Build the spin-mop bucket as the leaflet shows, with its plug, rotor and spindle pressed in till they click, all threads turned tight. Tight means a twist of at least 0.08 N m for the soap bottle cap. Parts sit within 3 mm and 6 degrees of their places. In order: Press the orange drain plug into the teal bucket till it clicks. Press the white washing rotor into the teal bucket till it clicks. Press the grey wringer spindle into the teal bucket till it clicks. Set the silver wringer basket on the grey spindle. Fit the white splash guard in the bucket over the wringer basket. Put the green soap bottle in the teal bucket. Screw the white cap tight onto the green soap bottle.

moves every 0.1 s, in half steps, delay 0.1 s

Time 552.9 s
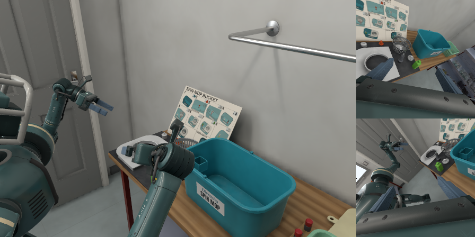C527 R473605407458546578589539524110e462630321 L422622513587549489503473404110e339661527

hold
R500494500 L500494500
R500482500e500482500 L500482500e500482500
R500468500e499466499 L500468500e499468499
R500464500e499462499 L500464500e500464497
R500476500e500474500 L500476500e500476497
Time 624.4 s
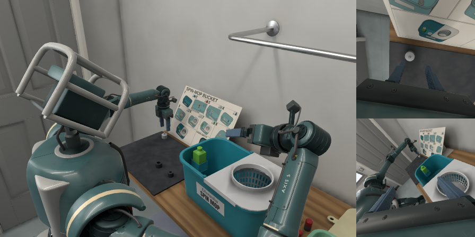C527 R544598417459546579589539524110e532624332 L475683585501600500558499419052e419625534

L490516521
hold
hold
L499500501
hold
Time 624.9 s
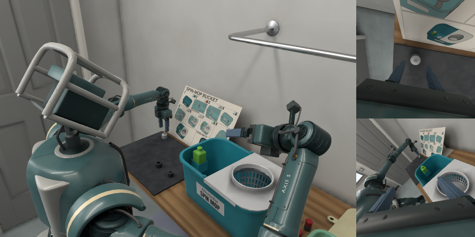C527 R544598417459546579589539524110e532624332 L474685587500600500559500419052e422626533

hold
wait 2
L500516503
L500532503
L501546501
L501550499
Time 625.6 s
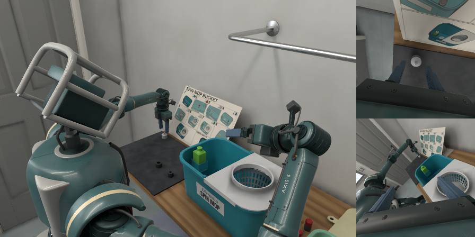C527 R544598417459546579589539524110e532624332 L474690588500600500559500419052e423629533

L501542499
L500530500
L500516500
hold
hold
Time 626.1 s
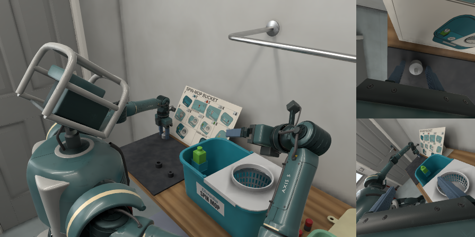C527 R544598417459546579589539524110e532624332 L474698588500600500559500419052e425632532

L501498501500498500476
hold
L500500500500500500500
hold
hold
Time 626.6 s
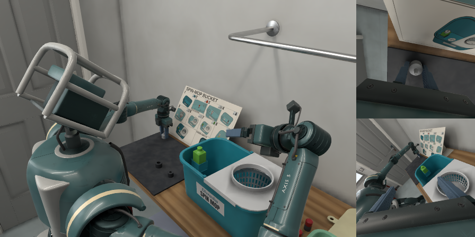C527 R544598417459546579589539524110e532624332 L474698588500600500559500420032e425632532

hold
L500500500500500500496
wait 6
L501500499
hold
hold
hold
L501474499
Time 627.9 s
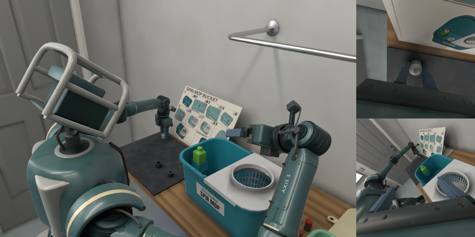C527 R544598417459546579589539524110e532624332 L474698588500600500559500419031e425632532

L504448493
L511426472503496497500
L521418450508494494500
L529424439517486489500
L535438433521478482500
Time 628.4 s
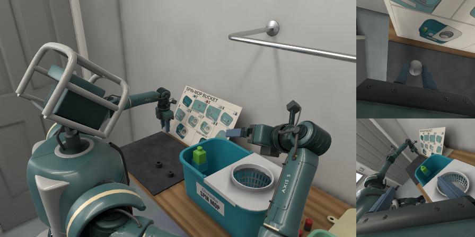C527 R544598417459546579589539524110e532624332 L478680579504600507564503423031e412624535

L536450429523472474500
L539454426524466467500
L539460426522460460500
L542464426518458456500e462494499
L541466425511460452500
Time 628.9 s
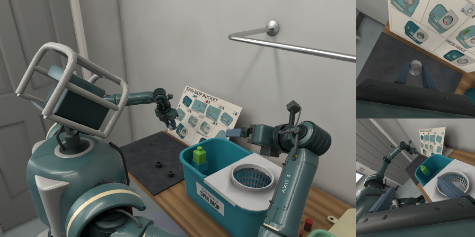C527 R544598417459546579589539524110e532624332 L488669560527590533585494447031e398622536

L542464421503460452500
L542464415491460452500
L543462408480460458500
L541464405469458466500
Re500502500 L539466404459458479500e558490501
